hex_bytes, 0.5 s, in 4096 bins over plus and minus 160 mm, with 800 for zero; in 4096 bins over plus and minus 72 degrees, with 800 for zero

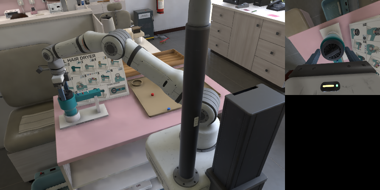R -445 590 928, 1 100 -1, -13 1 99, 84. Base. Camera 771, -4 56 83, 100 6 0

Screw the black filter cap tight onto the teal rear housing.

8018047F98027FF7F96BD800800800
